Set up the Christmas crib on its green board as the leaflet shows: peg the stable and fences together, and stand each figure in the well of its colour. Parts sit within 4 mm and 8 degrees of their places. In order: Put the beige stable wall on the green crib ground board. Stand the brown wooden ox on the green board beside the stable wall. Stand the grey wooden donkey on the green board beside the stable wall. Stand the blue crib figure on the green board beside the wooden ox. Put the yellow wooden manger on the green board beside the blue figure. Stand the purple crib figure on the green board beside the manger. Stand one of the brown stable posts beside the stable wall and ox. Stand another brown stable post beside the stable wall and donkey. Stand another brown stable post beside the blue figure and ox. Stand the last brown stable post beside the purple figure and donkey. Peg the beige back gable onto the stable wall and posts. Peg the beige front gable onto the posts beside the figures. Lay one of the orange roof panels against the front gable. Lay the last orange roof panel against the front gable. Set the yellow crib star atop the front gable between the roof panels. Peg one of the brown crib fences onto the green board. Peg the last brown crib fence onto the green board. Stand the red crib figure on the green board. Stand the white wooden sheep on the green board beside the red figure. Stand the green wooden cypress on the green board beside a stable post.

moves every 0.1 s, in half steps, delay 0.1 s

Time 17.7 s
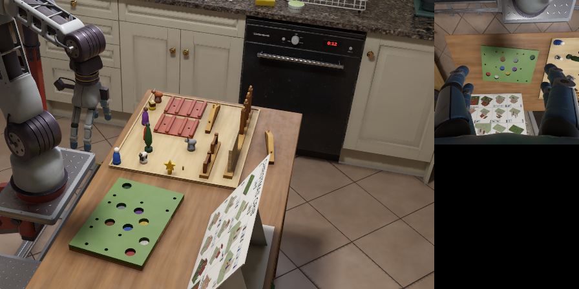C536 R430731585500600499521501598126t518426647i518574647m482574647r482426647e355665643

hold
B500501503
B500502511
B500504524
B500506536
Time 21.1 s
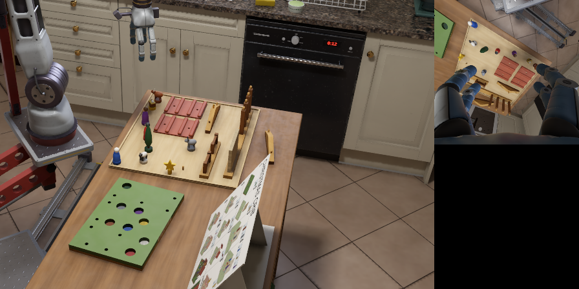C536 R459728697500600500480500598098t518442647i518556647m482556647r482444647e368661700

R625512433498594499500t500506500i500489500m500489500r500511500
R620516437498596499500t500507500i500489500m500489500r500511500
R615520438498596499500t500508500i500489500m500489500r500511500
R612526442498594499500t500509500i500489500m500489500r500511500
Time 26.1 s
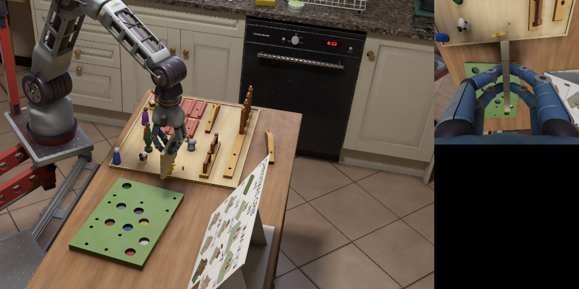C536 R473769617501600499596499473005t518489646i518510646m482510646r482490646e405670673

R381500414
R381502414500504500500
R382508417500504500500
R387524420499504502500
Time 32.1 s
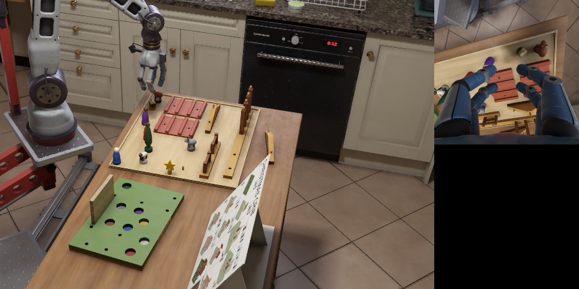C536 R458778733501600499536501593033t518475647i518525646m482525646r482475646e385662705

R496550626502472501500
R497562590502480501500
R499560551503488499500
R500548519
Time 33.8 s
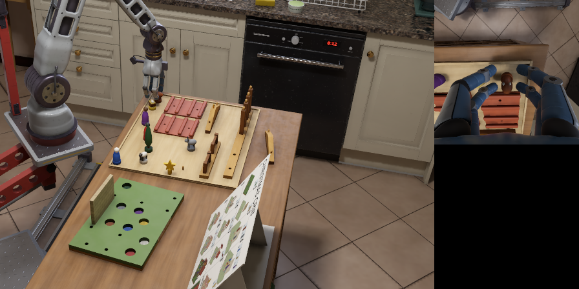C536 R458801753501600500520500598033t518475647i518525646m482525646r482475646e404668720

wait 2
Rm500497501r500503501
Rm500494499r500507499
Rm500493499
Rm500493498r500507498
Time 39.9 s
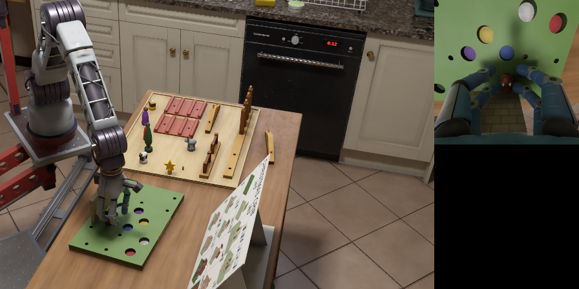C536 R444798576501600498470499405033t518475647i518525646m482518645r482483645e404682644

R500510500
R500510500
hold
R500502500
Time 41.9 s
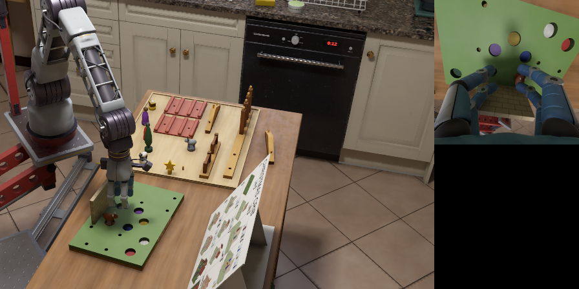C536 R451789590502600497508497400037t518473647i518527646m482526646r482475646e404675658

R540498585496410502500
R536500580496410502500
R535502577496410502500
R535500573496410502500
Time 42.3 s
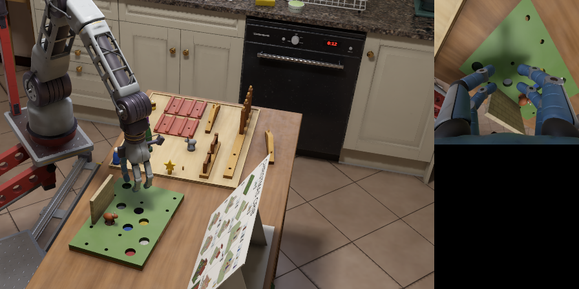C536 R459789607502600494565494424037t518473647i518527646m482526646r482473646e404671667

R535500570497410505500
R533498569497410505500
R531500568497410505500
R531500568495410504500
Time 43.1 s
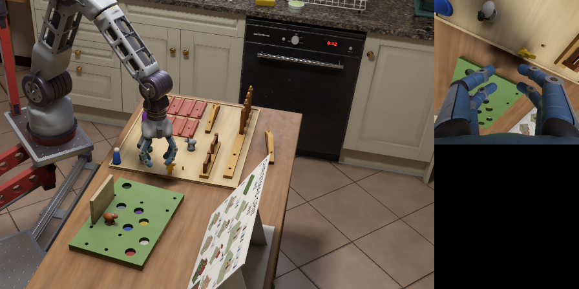C536 R472789635503599490592501540037t518473647i518527646m482526646r482473646e407669680

R534500575495410509500
R536502576497412510500
R538500579497412510500
R540500585495410509500
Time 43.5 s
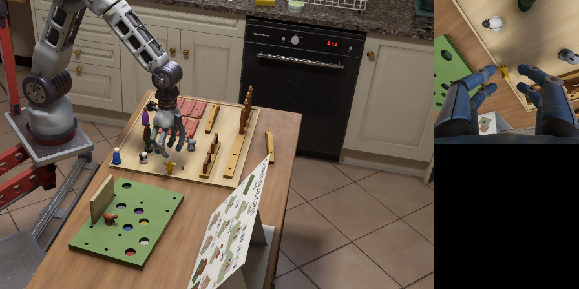C536 R480789650503599488551509585037t518473647i518527646m482526646r482473646e409669686

R543500594495412509500
R544504597497418510500
R541508583498436508500
R530512563499456506500
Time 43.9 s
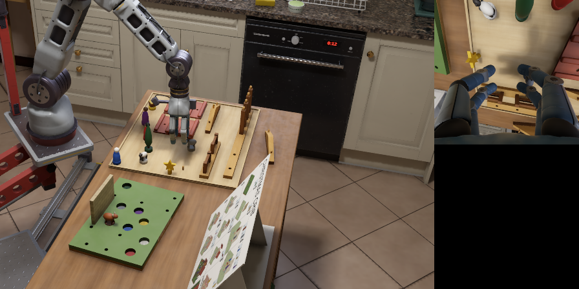C536 R489789668503599486494514599037t518473647i518527646m482526646r482473646e414670693

R518512536499476502500
R507514519500490500500
hold
hold
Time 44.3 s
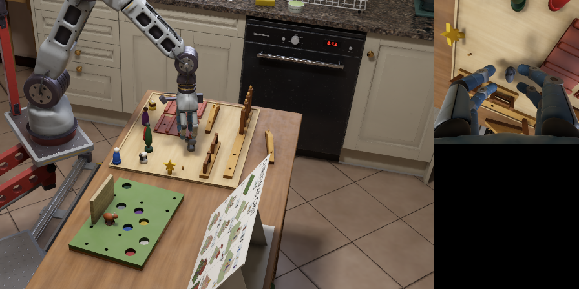C536 R492792675504599486478515596037t518473647i518527646m482526646r482473646e416671694

R501500498500500500500
hold
R500500500
R500506500t500503499i500497500m500497500r500503500
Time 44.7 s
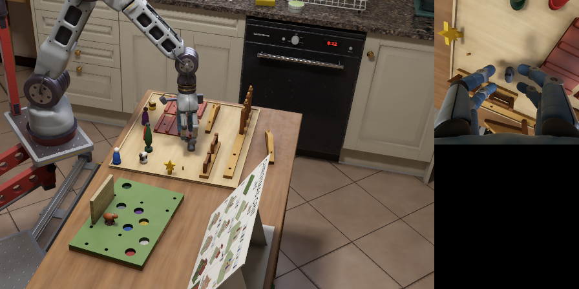C536 R492792675504599486478515596037t518473647i518527646m482526646r482473646e417671694

R500518500t500504499i500496499m500495499r500504499
R501532498t500502500i500499500m500499500r500501500
R500540500t500501500i500498500m500498500r500502500
R500538500t500506498i500491498m500492498r500508498
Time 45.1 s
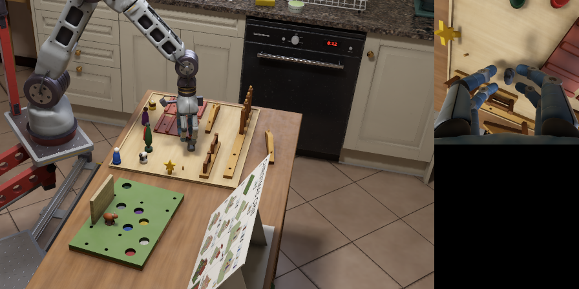C536 R492796675504599486478515596032t518476646i518524646m482524646r482476646e420672694

R500526500t500499500i500500501m500500501r500500501
R500516500t500499501m500502501r500499501
hold
Ri500502500
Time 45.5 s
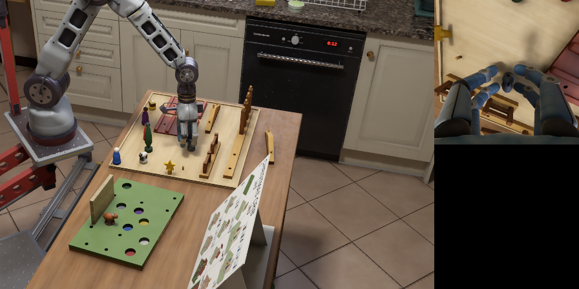C536 R492801675504599486478515596030t518477646i518523647m482523647r482477647e422674693

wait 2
Rm500496501r500504501
Rm500493498r500507498
Rm500492498r500507498
Rm500493498r500507498
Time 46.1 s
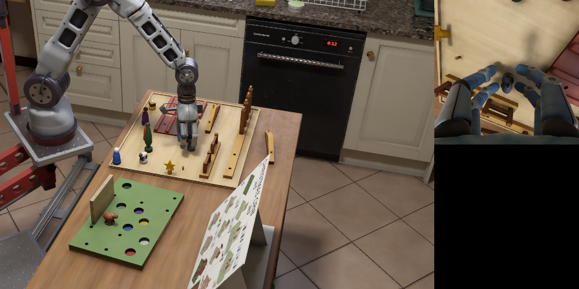C536 R492801675504599486478515596031t518476647i518524646m482520646r482481646e422674693

Rm500493498r500507498
Rm500493497r500507497
hold
Rr500506498
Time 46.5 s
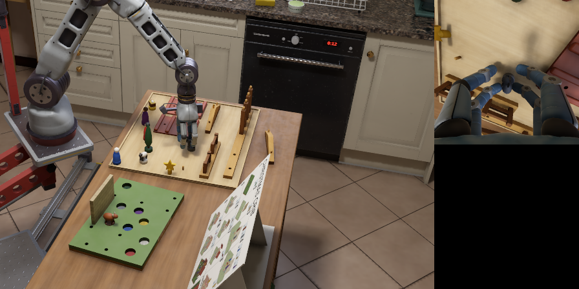C536 R492801675504599486478515596031t518476647i518524646m482516645r482484645e422674693

hold
Rm500494498
Rr500507498
hold
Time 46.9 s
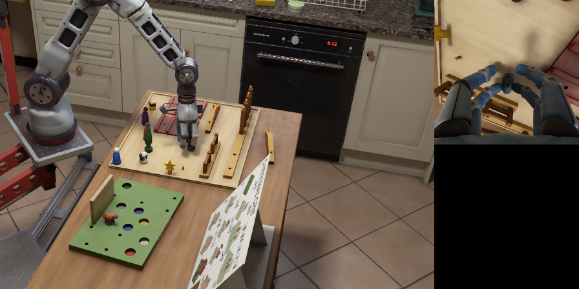C536 R492801675504599486478515596031t518476647i518524646m482516645r482484645e422674693

hold
R500490500
R499478497500502500500
R496452488501512498500
R488434474504526498500
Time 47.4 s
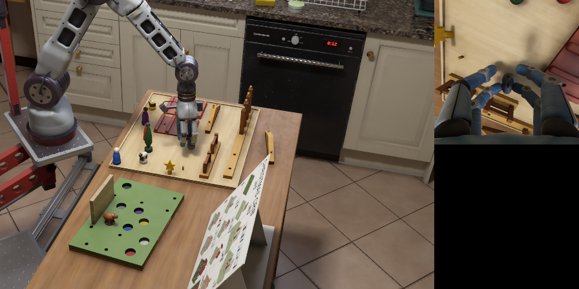C536 R492797674504599486481515597031t518476647i518524646m482516645r482484645e419672694

R475426449506552494500
R465438427508574491500
R459456417508588491500
R461474422510590492500
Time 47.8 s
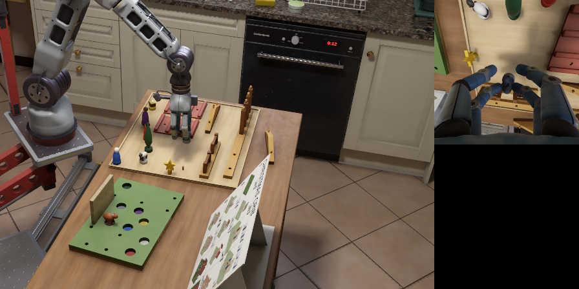C536 R485784662504599489527509596031t518476647i518524646m482516645r482484645e408668690

R464486429510590492500
R464492432509590494500
R468494434509592496500
R470496437509592496500
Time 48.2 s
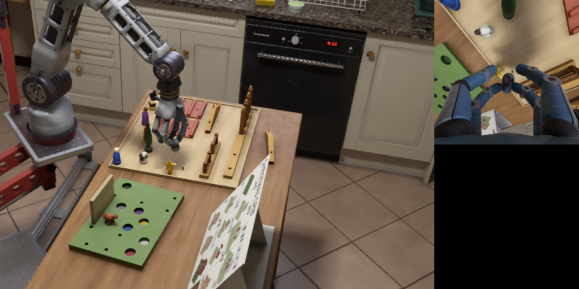C536 R478782648504600494579500561031t518476647i518524646m482516645r482484645e404667685

R470498437509590496500
R471500440508590498500
R471502440508592498500
R470502442510592499500
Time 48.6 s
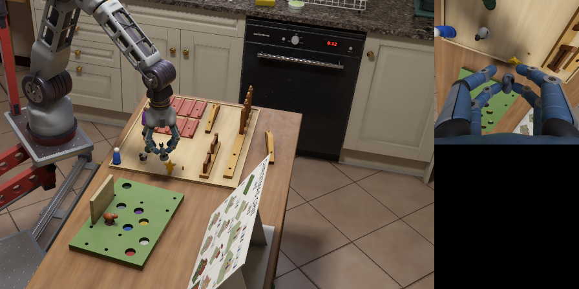C536 R472782636504600499600496502031t518476647i518524646m482516645r482484645e403667680

R469500439509590501500
R471500440510590503500
R469500439510592503500
R468500436510592503500
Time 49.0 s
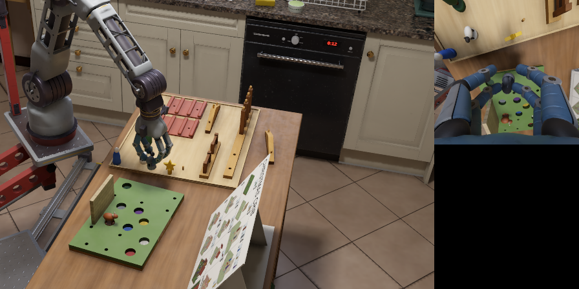C536 R465782624504600503581499442031t518476647i518524646m482516645r482484645e403669674

R467500435509590505500
R468502434509590505500
R465506430509592505500
R462512423509590508500
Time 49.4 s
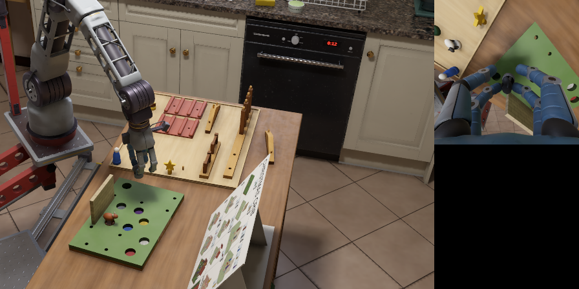C536 R459782610505600508531506405031t518476647i518524646m482516645r482484645e402671666

R459526417510588511500
R459542417508582510500
R468554436506560506500
R481554463502536504500
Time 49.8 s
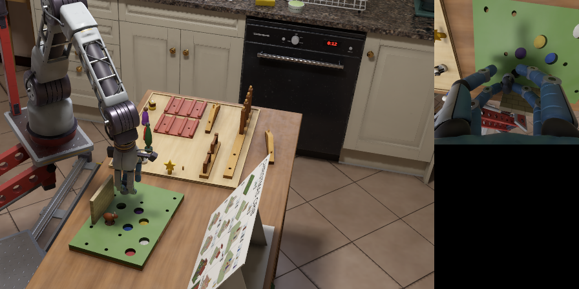C536 R451790595505599512476512404031t518476647i518524646m482516645r482484645e403677654

R492542486501516503500
R498526496
hold
hold
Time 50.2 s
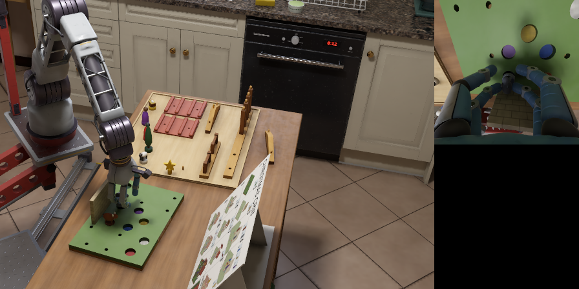C536 R450796593504599512469513406031t518476647i518524646m482516645r482484645e405679650

hold
R500500500
hold
R500502500501500498500
R500502500502502497500
R499502502503502495500
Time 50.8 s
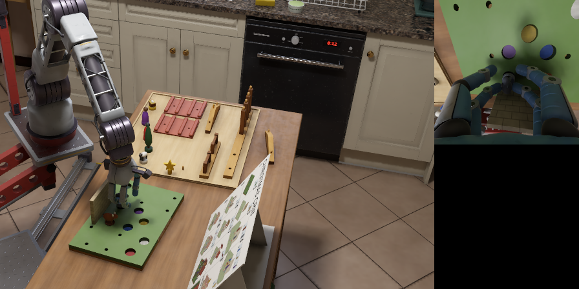C536 R450796593505599512469513406031t518476647i518524646m482516645r482484645e405679650

R499504502
R500506500
R501508498
R500508500
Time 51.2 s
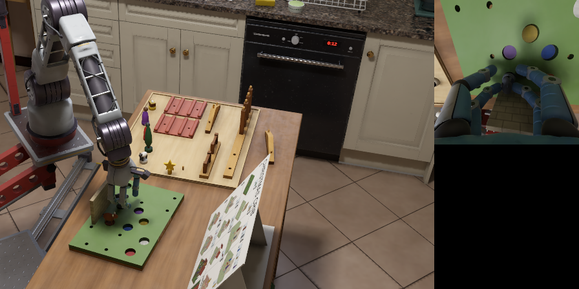C536 R450797593507599513469515406031t518476647i518524646m482516645r482484645e404679649

R500510500
R500510500
R500510500
R500510500
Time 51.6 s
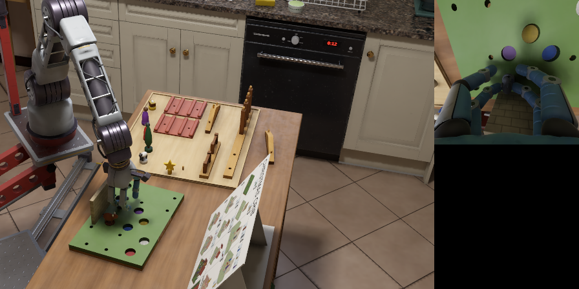C536 R450799593507599513469515406031t518476647i518524646m482516645r482484645e405680649

R500510500
R500508500
hold
hold
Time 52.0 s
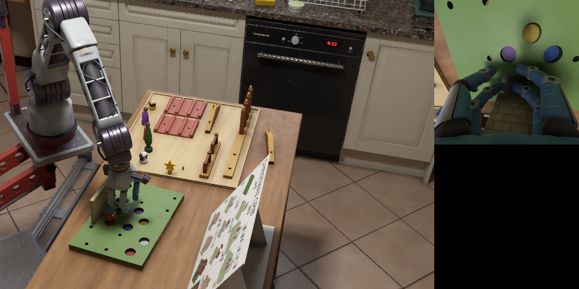C536 R450801593507599513469515406031t518476647i518524646m482516645r482484645e405681648

hold
R500498500m500497499r500503499
Rm500499500r500501500
Rt500499500i500501500m500501500r500499500
hold
